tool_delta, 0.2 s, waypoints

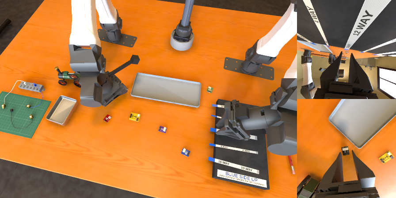R -102 600 381, 16 98 13, 67 -1 -74, 31. L 225 574 208, -73 67 14, -20 -1 -98, 25. Camera 620, -1 87 49, 100 1 0

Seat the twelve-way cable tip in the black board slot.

R498500497501520501499 L500500500
